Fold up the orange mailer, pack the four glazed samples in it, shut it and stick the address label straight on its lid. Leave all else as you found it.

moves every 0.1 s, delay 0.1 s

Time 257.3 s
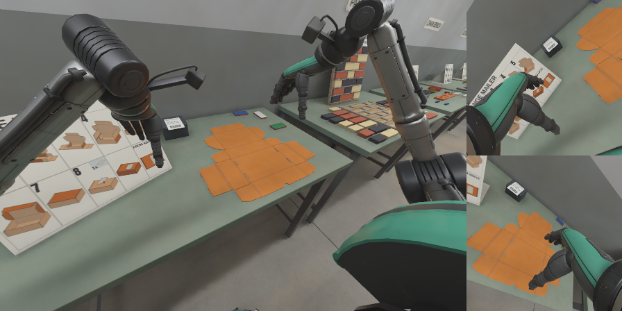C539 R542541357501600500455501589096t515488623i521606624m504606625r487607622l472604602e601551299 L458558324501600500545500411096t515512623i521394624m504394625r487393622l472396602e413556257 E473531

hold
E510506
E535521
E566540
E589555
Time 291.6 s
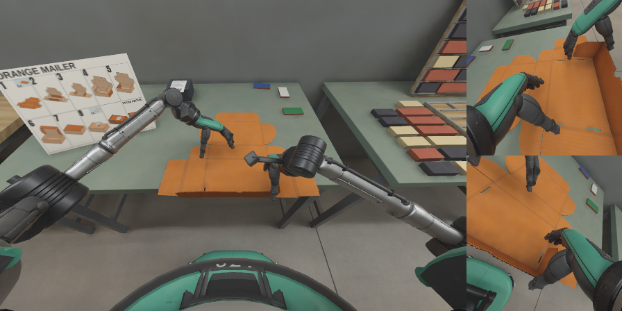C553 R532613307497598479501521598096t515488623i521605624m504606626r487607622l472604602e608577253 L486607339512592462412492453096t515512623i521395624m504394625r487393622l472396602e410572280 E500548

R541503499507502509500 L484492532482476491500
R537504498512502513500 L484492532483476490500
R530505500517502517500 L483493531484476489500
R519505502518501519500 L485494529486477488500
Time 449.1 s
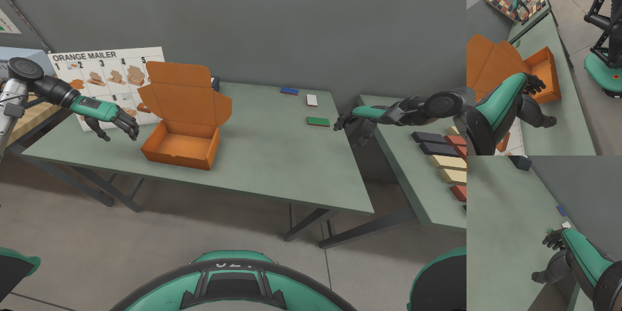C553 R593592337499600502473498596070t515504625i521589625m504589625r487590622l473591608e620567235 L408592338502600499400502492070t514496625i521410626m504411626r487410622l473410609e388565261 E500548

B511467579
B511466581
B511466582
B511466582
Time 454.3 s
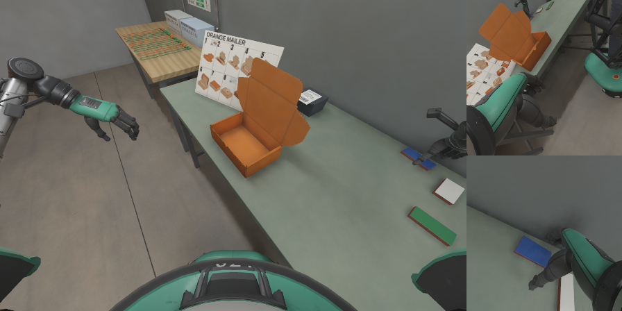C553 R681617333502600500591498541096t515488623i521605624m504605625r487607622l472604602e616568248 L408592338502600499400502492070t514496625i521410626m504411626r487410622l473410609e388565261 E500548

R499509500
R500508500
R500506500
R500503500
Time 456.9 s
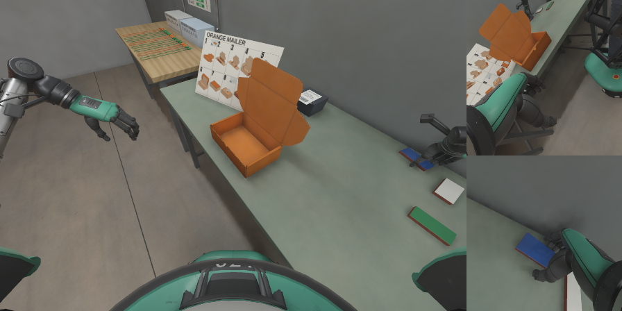C553 R680622333500600500591500541070t515510625i521602626m504588625r487584622l473585609e615569249 L408592338502600499400502492070t514496625i521410626m504411626r487410622l473410609e388565261 E500548

Rt500503500m500495500r500495500l500496500
Rt500503500m500495500r500495500l500496500
Rt500503500m500495500r500495500l500496500
Rt500503500m500495500r500495500l500496500
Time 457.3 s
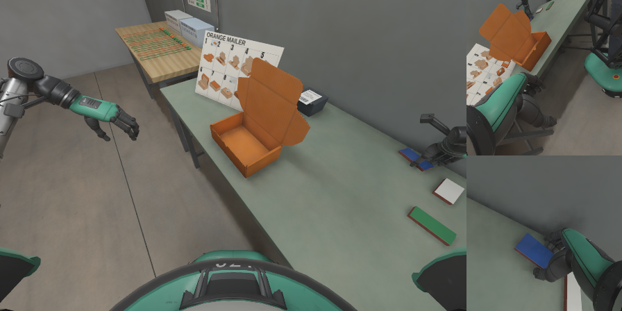C553 R680622333500600500591500541064t515513624i521602626m504583625r487579622l473579609e615569249 L408592338502600499400502492070t514496625i521410626m504411626r487410622l473410609e388565261 E500548

Rt500503500m500495500r500495500l500496500
Rt500503500m500495500r500495500l500496500
Rt500503500m500495500r500499500l500496500
Rt500498500m500495500l500496500
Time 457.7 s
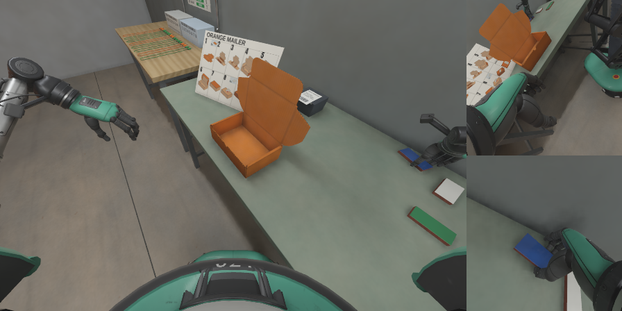C553 R680622333500600500591500541060t515515625i521602626m504578625r487574622l473574609e615569249 L408592338502600499400502492070t514496625i521410626m504411626r487410622l473410609e388565261 E500548

Rt500499500m500501500r500505500l500498500
Rt500510499i500497501m500498500r500511500l500516500
Rt501521496i500491502m500495499
Rt502529493i499486503m500492499l500512499
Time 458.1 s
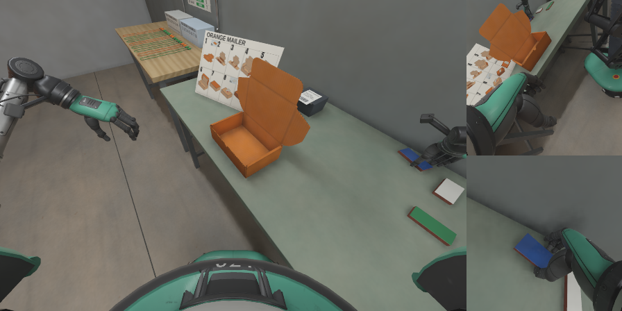C553 R680622333500600500591500541057t515517625i521600626m504578625r487582622l472582610e615569249 L408592338502600499400502492070t514496625i521410626m504411626r487410622l473410609e388565261 E500548

Rt501525494m500491498
Rt500523494i500492501m501483496r500496499l500498500
Ri500497500m501479495
Rl500498500
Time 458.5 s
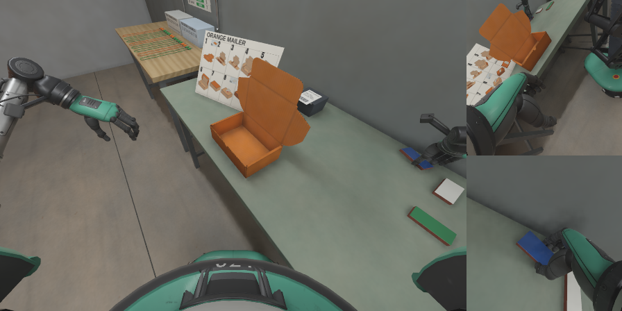C553 R680622333500600500591500541046t517525624i520589628m503582626r487583621l472586610e615569249 L408592338502600499400502492070t514496625i521410626m504411626r487410622l473410609e388565261 E500548

Rt499520494m501478495r500497500
hold
R500500499t498520494r500500501l500499500
R500498499
R499495499
R497491498
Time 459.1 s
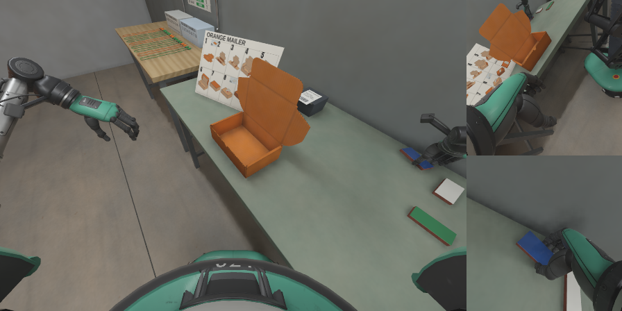C553 R680622333500600500591500541046t517524624i520588628m503582626r487581622l473584609e615569249 L408592338502600499400502492070t514496625i521410626m504411626r487410622l473410609e388565261 E500548

R495488497
R493486496
R490484495e506495488
R488483494t497520494i501499500r500501500e507494486
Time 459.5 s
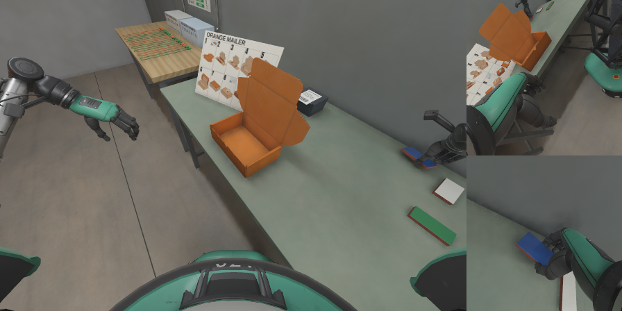C553 R678618332500600500591500541046t517524624i520588628m503582626r487581622l473584609e616569245 L408592338502600499400502492070t514496625i521410626m504411626r487410622l473410609e388565261 E500548

R489486495
R494493497
Rr500499499
hold
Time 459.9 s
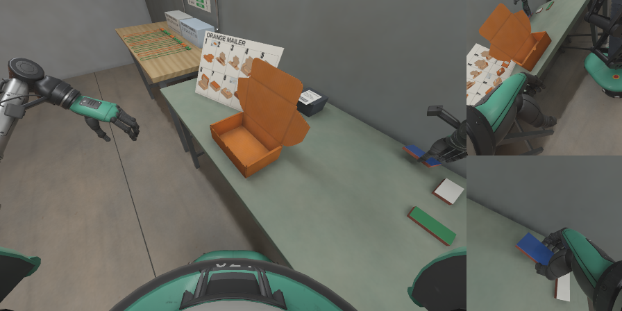C553 R674612330500600500591500541046t515524624i521588628m503582626r487582622l473584609e618567241 L408592338502600499400502492070t514496625i521410626m504411626r487410622l473410609e388565261 E500548

hold
R494484498
R486468496500498500500
R473460492500493500500
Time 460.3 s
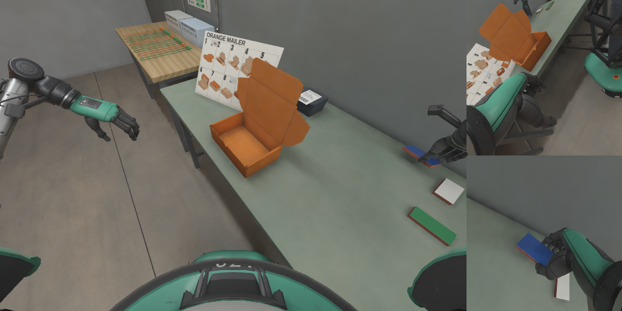C553 R673610330500600500591500541046t515524624i521588628m503582626r487581621l473584609e619567240 L408592338502600499400502492070t514496625i521410626m504411626r487410622l473410609e388565261 E500548

R459461489500488500500
R450466487500485500500
R446470487499485501500
R444473489499485501500
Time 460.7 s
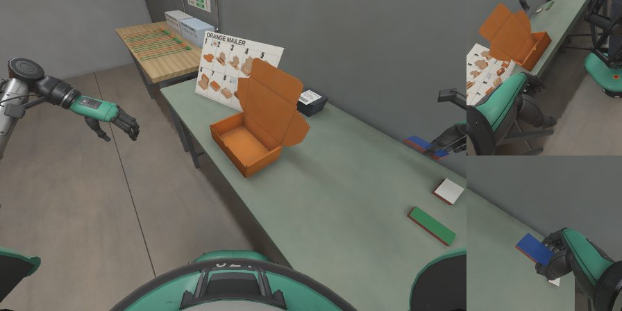C553 R657595326501600501584499554046t515524624i521588628m503582626r487581621l473584609e621565231 L408592338502600499400502492070t514496625i521410626m504411626r487410622l473410609e388565261 E500548

R443474492500485500500m502478494
R442475493499484500500
R442475494499484501500
R442475494500485501500t498520495i499496500m501479494r500501501e503495503
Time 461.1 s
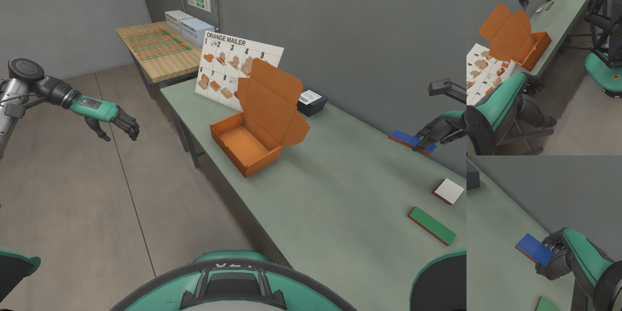C553 R633584323501600500570499571046t515524624i521588628m504582626r487581621l473584609e619568226 L408592338502600499400502492070t514496625i521410626m504411626r487410622l473410609e388565261 E500548

R442475495500485501500
R441476495499484501500t499519495i499497500r500498500
R441476496500484501500t500521494m500479494r501496499
R441476496500485500500
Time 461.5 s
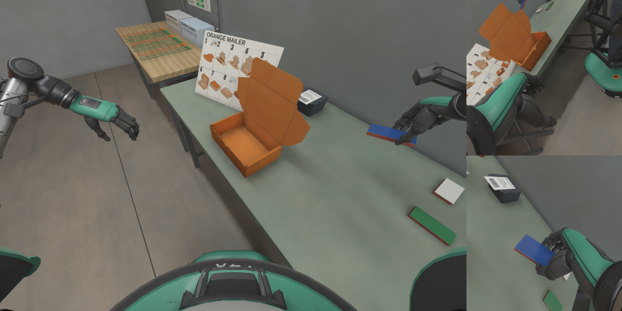C553 R608573321500600500552500585046t514523624i521585628m505581626r487582622l473584609e621565229 L408592338502600499400502492070t514496625i521410626m504411626r487410622l473410609e388565261 E500548

R443476497500485500500t501522494m500479494r500499500e512466519
R453481497500487501500
R464485497500490501500
R470487498500492501500
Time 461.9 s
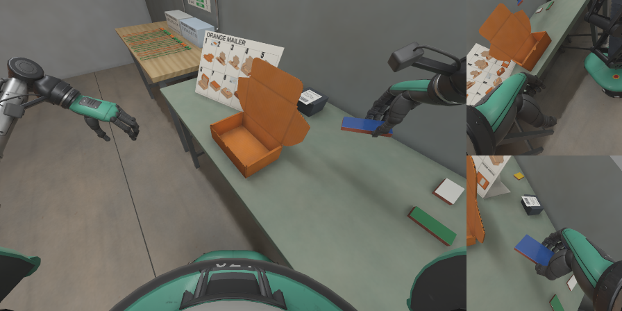C553 R585564320501600500534499594045t515523624i520585628m504581626r487581621l473584609e625553236 L408592338502600499400502492070t514496625i521410626m504411626r487410622l473410609e388565261 E500548

R471488499500493501500e502478515
R468487499500492501500e495502526
R464486499500491501500
R462486499500490500500
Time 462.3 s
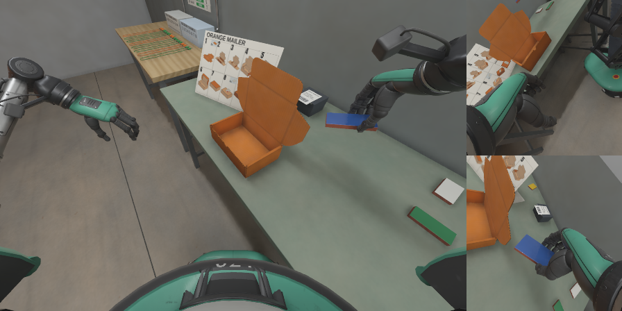C553 R572559319500600500523500597045t515523624i520585628m504581626r487580621l473584609e626545243 L408592338502600499400502492070t514496625i521410626m504411626r487410622l473410609e388565261 E500548

R454485500500488500500e481508546
R445483501500486501500e479492548
R440484502500485500500e478481547
R439487503500485500500e476475543
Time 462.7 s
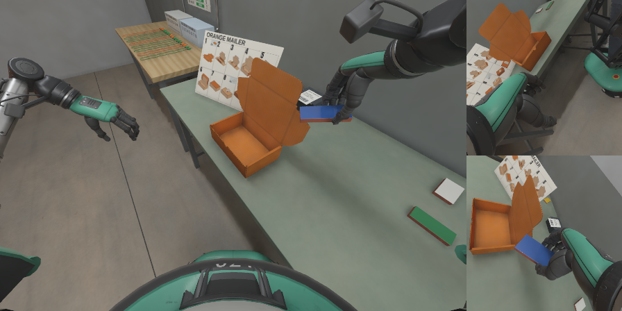C553 R553553319500600500505500600045t515523624i520585628m504581626r487580621l473584609e617548263 L408592338502600499400502492070t514496625i521410626m504411626r487410622l473410609e388565261 E500548

R440494507500485501500e473479538
R441503511500485501500e469491535
R450518519501485501500
R463534525501485502500
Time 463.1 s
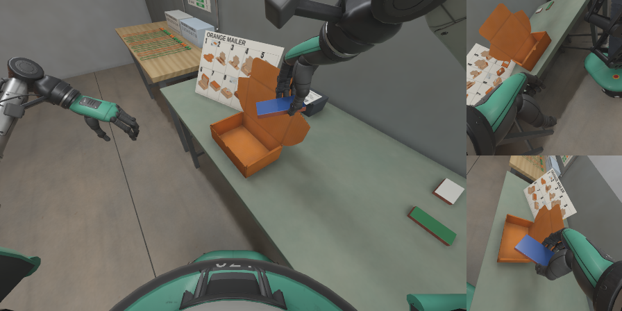C553 R527551322501600500483501599045t515523624i520585628m504581626r487580621l473584609e605540281 L408592338502600499400502492070t514496625i521410626m504411626r487410622l473410609e388565261 E500548

R481546529500485502500
R496552530500485502500
R505555530501485502500i501498500m501479494
R507556529501486501500
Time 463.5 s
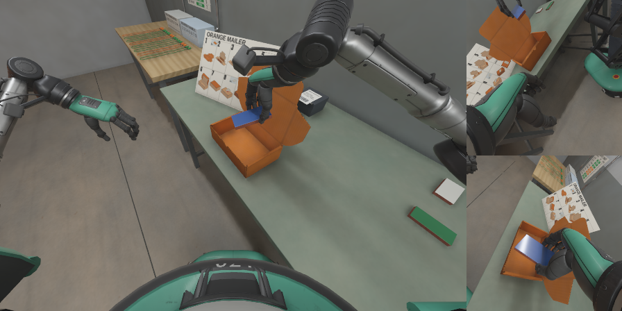C553 R517568334501600499461501592045t515523624i520585628m504581626r487580621l473584609e601549283 L408592338502600499400502492070t514496625i521410626m504411626r487410622l473410609e388565261 E500548

R507557527501489501500
R506558525501492501500
R504559517
R503558508
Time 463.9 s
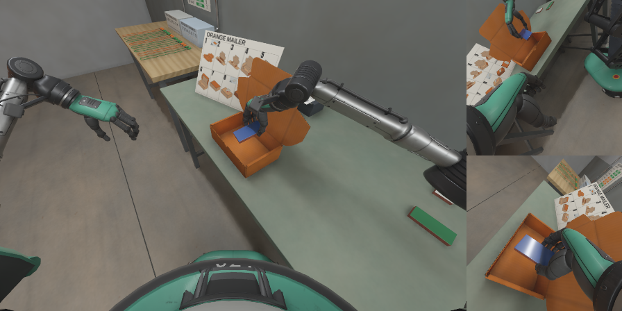C553 R519593345500600500446500584045t515523624i521585628m505581626r487580621l473584609e602558278 L408592338502600499400502492070t514496625i521410626m504411626r487410622l473410609e388565261 E500548

R502550502
R502539500
R501527500
R501517500
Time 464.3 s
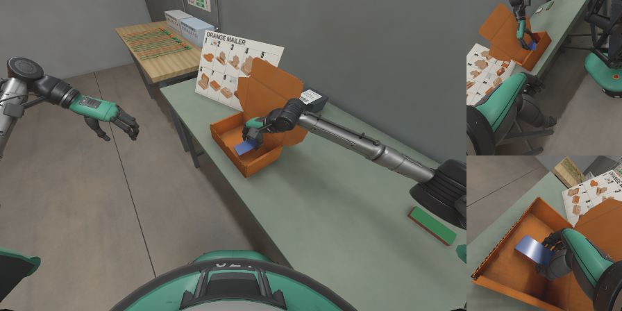C553 R519614347500600500445500583045t515523624i521585628m505581626r487580621l473584609e600565275 L408592338502600499400502492070t514496625i521410626m504411626r487410622l473410609e388565261 E500548

R501511500
R501509500
hold
R500502499
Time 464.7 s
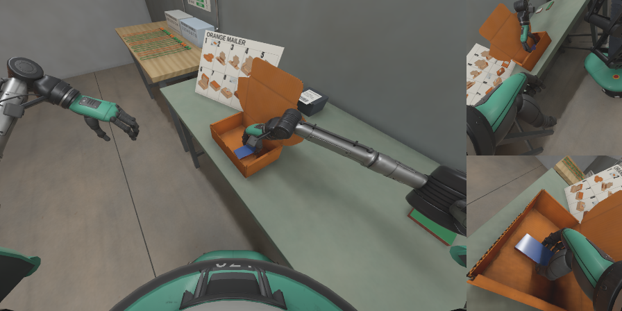C553 R520620347500600500445500584045t515523624i521585628m505581626r487580621l473584609e600568274 L408592338502600499400502492070t514496625i521410626m504411626r487410622l473410609e388565261 E500548

hold
hold
Rt501519496i500499500m500481495r499500500
Rt500508499m500492499r499500500
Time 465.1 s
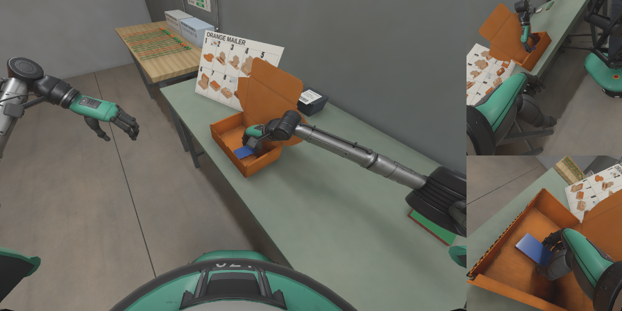C553 R520620347500600501445499584045t515523624i521585628m505581626r487580621l473584609e600568274 L408592338502600499400502492070t514496625i521410626m504411626r487410622l473410609e388565261 E500548

Rt500499500i500501500m500501500r500501500
Rl500501500
Rt500499500i500502501m500502500r501502500l500502500
Rt500498500i500503501m500502500r500503500l500502500
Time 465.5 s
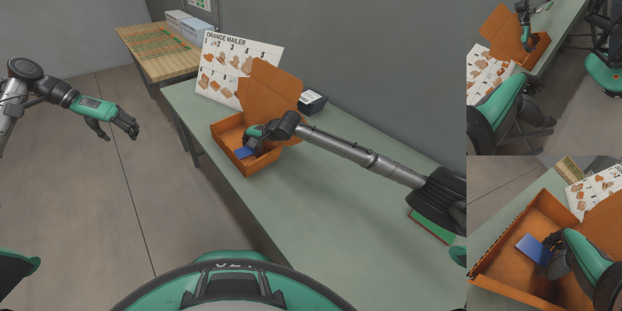C553 R520620347500600500445500584049t515521624i521586628m504583626r487581621l473585609e600568274 L408592338502600499400502492070t514496625i521410626m504411626r487410622l473410609e388565261 E500548

Rt500495500i500505500m500505500r500506500l501502500
Rt500487500i500510498m500507500r500507500l501503500
Rt500486500i500512497m500505499r500506500
Rl499503499
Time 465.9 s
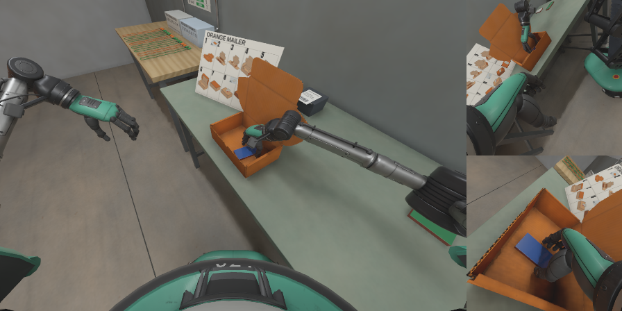C553 R520620347500600500445500584064t515512625i521595627m504589626r487588622l473589609e600568274 L408592338502600499400502492070t514496625i521410626m504411626r487410622l473410609e388565261 E500548

Rt500495500
Rt500498500i500503499l499502499
Ri500502499l500501500
Ri500504498l500499500
Ri500501498l500499500
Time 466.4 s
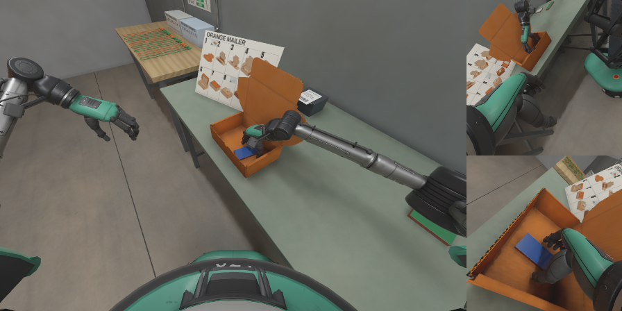C553 R520620347500600500445500584074t515504625i521596627m504590625r487590622l472592608e600568274 L408592338502600499400502492070t514496625i521410626m504411626r487410622l473410609e388565261 E500548

Ri500499498l500501500
Ri500499499
Ri500496499
R500498500i500495500
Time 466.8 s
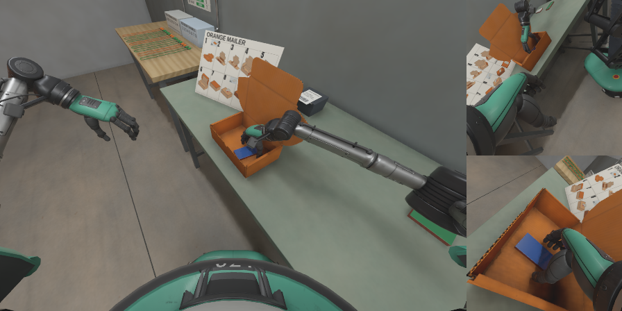C553 R520620347500600500445500584074t515504624i521596625m504590625r487590622l472592608e600568274 L408592338502600499400502492070t514496625i521410626m504411626r487410622l473410609e388565261 E500548

R500478500i500494500
R501452499
R502438496e507477508
R503437490500500498500e508475507
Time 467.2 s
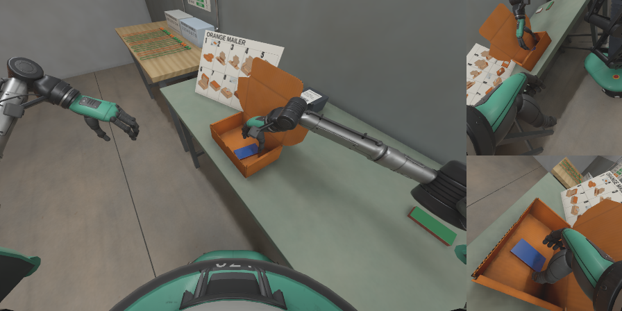C553 R520607347500600501445499584071t515504624i521590625m504590625r487590621l472592608e601565275 L408592338502600499400502492070t514496625i521410626m504411626r487410622l473410609e388565261 E500548

R507441480501500497500e512477501
R511446469501500497500e517479494
R514449462501500498500e519479490
R515450460501500498500e518477489
